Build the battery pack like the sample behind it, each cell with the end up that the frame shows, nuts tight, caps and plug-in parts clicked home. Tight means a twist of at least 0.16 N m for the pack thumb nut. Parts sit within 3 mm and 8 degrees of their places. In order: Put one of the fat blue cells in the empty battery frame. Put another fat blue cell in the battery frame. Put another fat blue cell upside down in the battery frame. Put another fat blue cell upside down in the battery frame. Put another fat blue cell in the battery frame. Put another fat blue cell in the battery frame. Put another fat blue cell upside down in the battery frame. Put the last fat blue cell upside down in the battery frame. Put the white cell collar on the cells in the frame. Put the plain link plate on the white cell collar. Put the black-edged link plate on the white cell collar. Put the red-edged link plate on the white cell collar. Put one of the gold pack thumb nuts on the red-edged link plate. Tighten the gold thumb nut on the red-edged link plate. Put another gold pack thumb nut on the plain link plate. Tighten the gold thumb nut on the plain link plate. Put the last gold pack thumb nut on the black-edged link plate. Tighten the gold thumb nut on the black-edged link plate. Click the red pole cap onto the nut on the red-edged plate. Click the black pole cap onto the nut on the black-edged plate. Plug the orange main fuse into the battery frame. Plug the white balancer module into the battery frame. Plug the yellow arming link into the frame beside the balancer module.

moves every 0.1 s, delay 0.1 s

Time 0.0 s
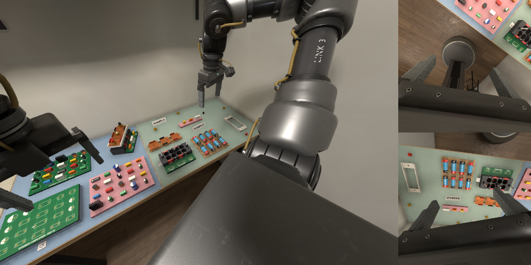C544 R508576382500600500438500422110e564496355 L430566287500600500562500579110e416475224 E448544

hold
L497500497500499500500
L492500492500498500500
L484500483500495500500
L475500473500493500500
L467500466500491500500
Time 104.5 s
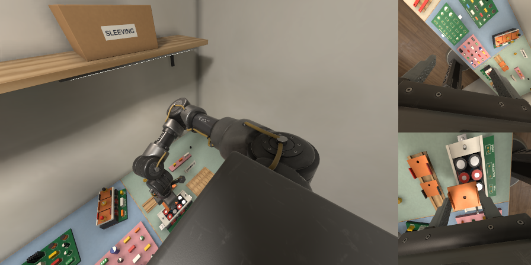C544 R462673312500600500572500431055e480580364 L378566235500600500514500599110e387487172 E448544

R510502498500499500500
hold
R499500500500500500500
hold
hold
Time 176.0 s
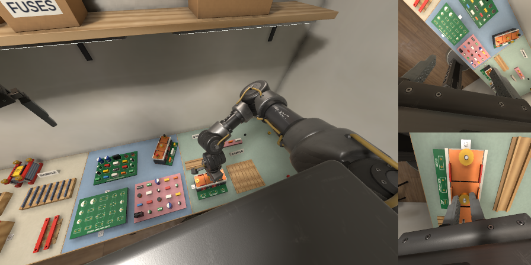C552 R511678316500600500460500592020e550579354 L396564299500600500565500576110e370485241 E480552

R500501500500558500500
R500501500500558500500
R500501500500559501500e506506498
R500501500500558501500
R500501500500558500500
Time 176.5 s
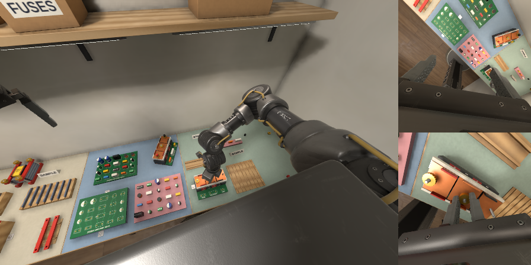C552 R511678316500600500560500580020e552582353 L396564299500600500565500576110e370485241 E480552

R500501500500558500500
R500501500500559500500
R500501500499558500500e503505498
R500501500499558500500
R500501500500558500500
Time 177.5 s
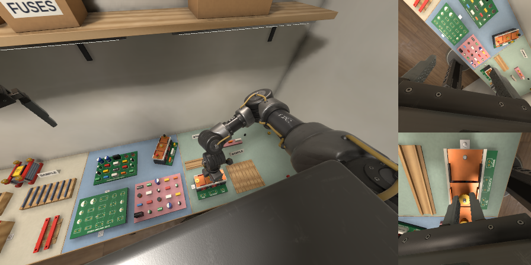C552 R511678317500600500538500408020e554585352 L396564299500600500565500576110e370485241 E480552

R500502500500559500500e504506498
R500502500500558501500e498496502
R500502500500557501500
R500502500500542500500
R500502500499519500500e501500500
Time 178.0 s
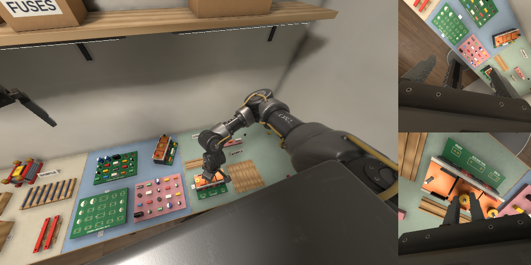C552 R511678317500600501441500420020e555585352 L396564299500600500565500576110e370484241 E480552

hold
hold
R500501500500500500510
R500500500500500500508
hold
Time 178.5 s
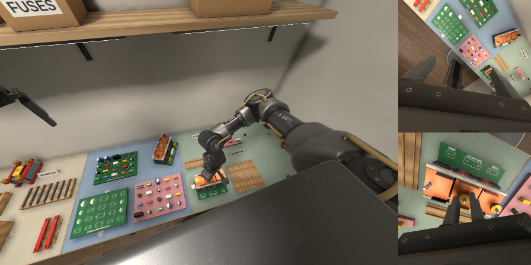C552 R511678317500600500434500425021e555585352 L396564299500600500565500576110e370484241 E480552

R500500500500496500500
R501500499500476500500
R501499499500455500500
R500499500500445500500
R500500500500443500500e495493502
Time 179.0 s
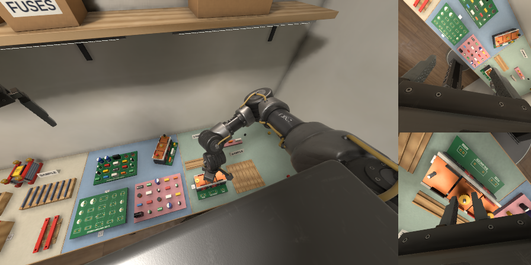C552 R511678316500600500472500404028e554585352 L396564299500600500565500576110e370484241 E480552

R500501500500442500500
R500500500500442500500
R500500500500442500500e495493502
R500499500500441500500
R500500500500442500500
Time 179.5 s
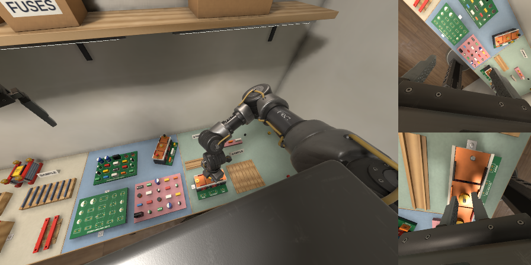C552 R511678316500600500570500428028e552581353 L396564299500600500565500576110e370484241 E480552

R500500500500442500500
R500500500500442500500e495493502
R500500500500442500500
R500500500500442500500
R500500500500442500500e494493502
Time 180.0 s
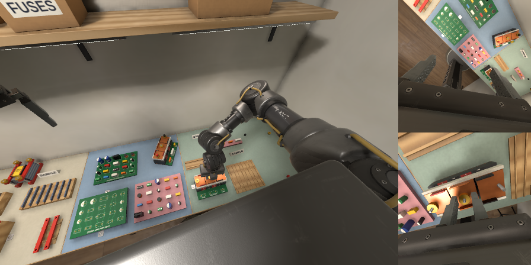C552 R511678316500600500597500525028e550578353 L396564299500600500565500576110e370484241 E480552

R500499500500442501500
R500500500500442500500e500500500
R500500499500442500500
R501500499500442500500
R500500500500442500500
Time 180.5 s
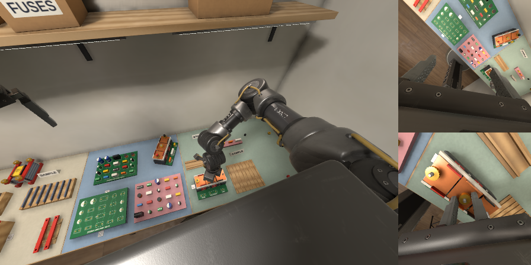C552 R511678316500600500525500597028e548577354 L396564299500600500565500576110e370485241 E480552

R500500500500442500500e500500500
R500500500500442500500e506505500
R500500500500442500500
R500500500500442500500
R500500500500442500500
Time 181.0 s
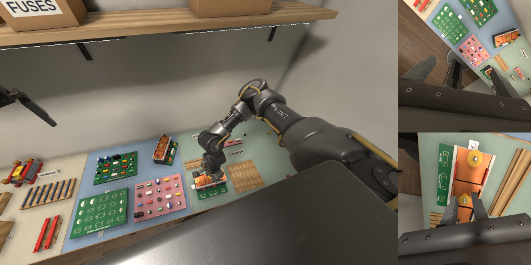C552 R511678316500600500428500570028e548577354 L396564298500600500565500576110e370485241 E480552

R500500500500442500500
R500500500500446500472
R500500500500466500500
R500500500500487500500
hold
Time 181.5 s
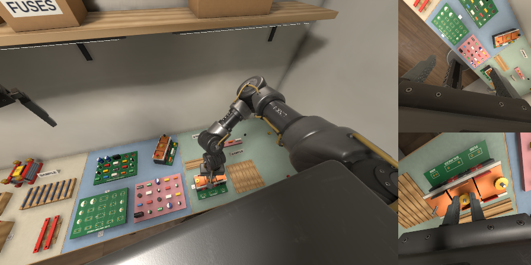C552 R511678316500600500400500494020e546575354 L396564299500600500565500576110e370484241 E480552

hold
hold
R500500500500504500500
R500500500500524500500e502500501
R500500500500545500500
R500501500500556500500
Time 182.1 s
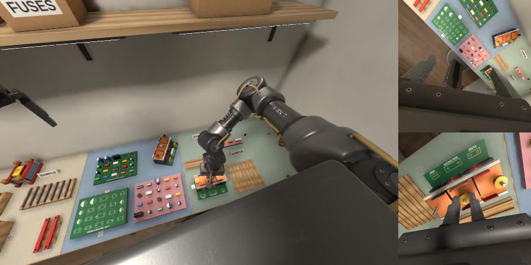C552 R511678316500600500400500507020e546575354 L396564299500600500565500576110e370484241 E480552

R500501500500559500500
R500501500500559500500e506506499
R500501500500558500500
R501501500500558500500
R501501500500558501500e506505499
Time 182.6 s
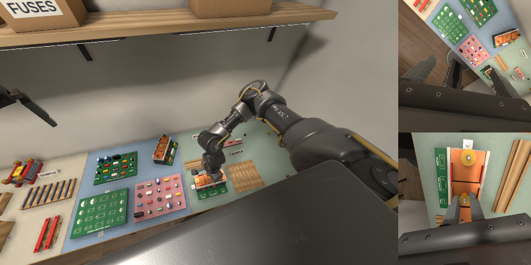C552 R511678316500600500456500590020e549579354 L396564299500600500565500576110e370485241 E480552

R501501500500559500500
R501501500500559500500
R501501500500558500500
R501501500500558500500
R501501499500559500500
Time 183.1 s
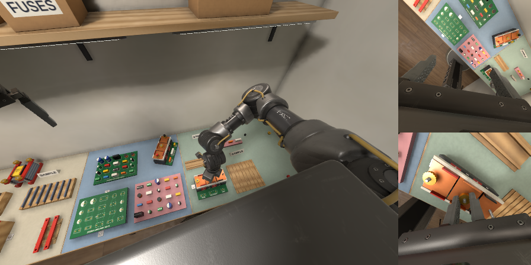C552 R511678316500600500557500582020e552581353 L396564299500600500565500576110e370484241 E480552

R500501499500559500500e504505499
R500501499500559500500
R500501499500559500500
R500501499500558500500
R500501499500558500500
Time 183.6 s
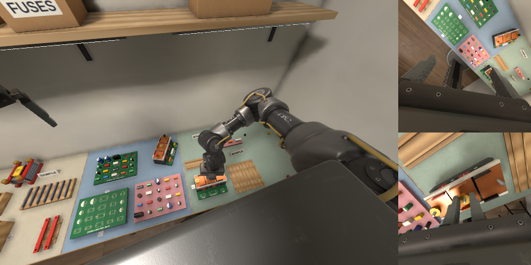C552 R511678316500600500599500490020e554585352 L396564299500600500565500576110e370485241 E480552

R500501499500559500500e504505499
R500501499500559500500e499498501
R500501499500558500500e497494503
R500501499500559500500
R500501500500558500500
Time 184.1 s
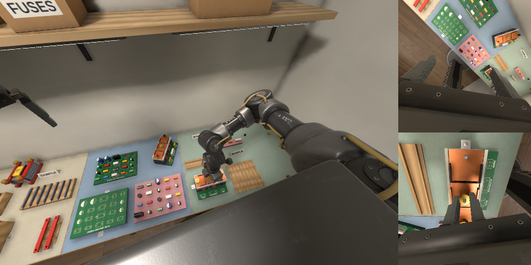C552 R511678316500600500539500408020e554586351 L396564299500600500565500576110e370485241 E480552

R500501500500558501500e505505498
R500501500500559501500
R500501500500554500500e501502499
R500501500500535500500
hold
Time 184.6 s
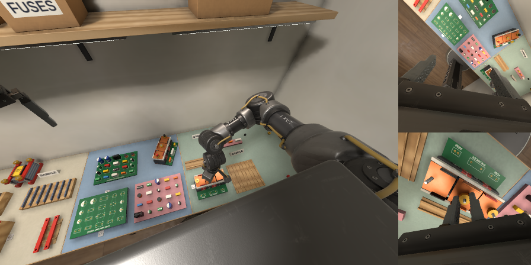C552 R511678317500600500441500420020e556587351 L396564299500600500565500576110e370485241 E480552

R500501500500502500500
hold
R500501500500500500510
R500500500500500500508
R500499500
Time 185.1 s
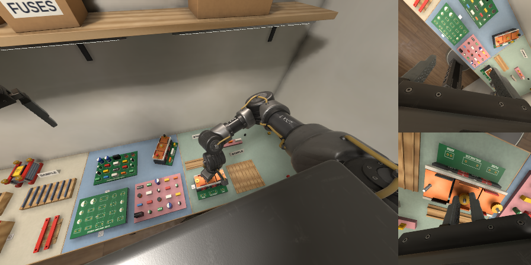C552 R511679316500600500431500428027e556587351 L396564299500600500565500576110e370485241 E480552

hold
R500499500500495500500
R500500499500476500500e497496502
R500500499500455500500
R500500500500444500500
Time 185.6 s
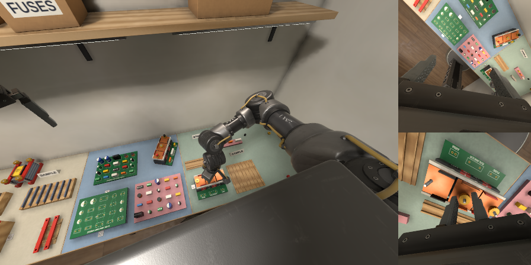C552 R511678316500600500450500414028e555586351 L396564299500600500565500576110e370484241 E480552

R500500500500443500500e496494502
R500500500500442500500
R500499500500442500500
R500500500500442500500e495493502
R500500500500441500500
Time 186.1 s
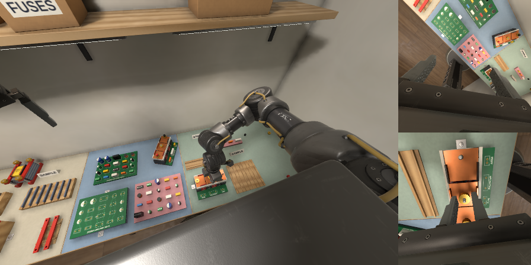C552 R511678316500600500549500413028e554584352 L396564299500600500565500576110e370484241 E480552

R500500500500441500500
R500500500500442500500
R501500500500442500500e495493502
R500500500500442500500
R500500500500442500500
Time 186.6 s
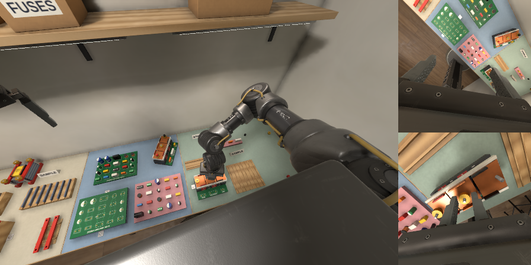C552 R511678316500600500600500501028e551580353 L396564298500600500565500576110e370485241 E480552

R500500500500442500500e495493502
R501500500500443500500
R500499500500442501500
R500499500500442500500e495493502
R500500500500442500500e500500500
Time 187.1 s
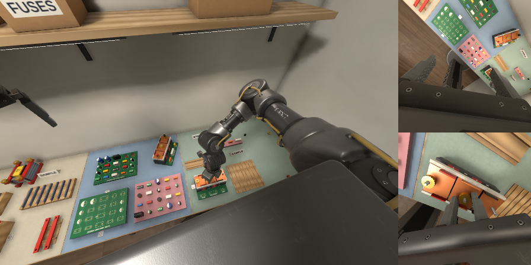C552 R511678316500600500549500587028e549577354 L396564299500600500565500576110e370485241 E480552

R500500500500441500500
R501500500500443500500
R500500500500442500500
R500500499500441500500e502502500
R500500500500441500500e505505499
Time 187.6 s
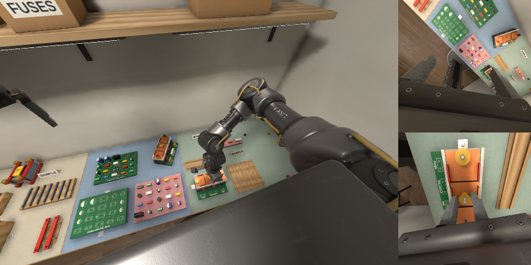C552 R511678316500600500447500585028e547576354 L396564299500600500565500576110e370485241 E480552

R500500500500443500500
R500500500500443500500
R500500500500445500472
R500501500500466500500
R500501500500487500500
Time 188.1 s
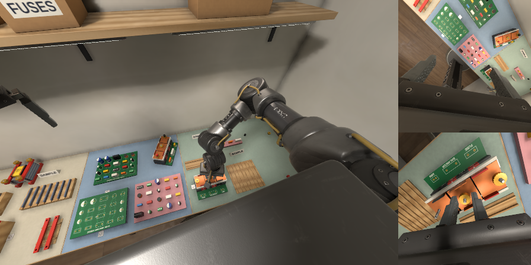C552 R511678316500600500400500502028e547576354 L396564299500600500565500576110e370485241 E480552

hold
R500500500500504500500
R500500500500524500500
R500500500500545500500
R500500500500556500500e504504500
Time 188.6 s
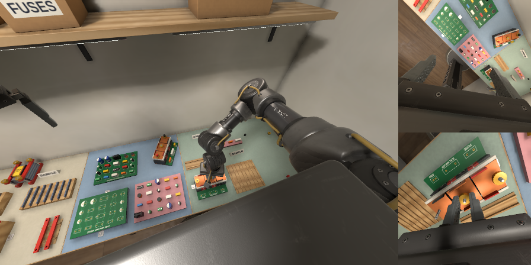C552 R511679316500600500402500520020e548577354 L396564298500600500565500576110e370485241 E480552

R500500500500558500500
R500500500500559500500
R500500500500558500500
R500501500500558500500
R500501500500558500500e505505499
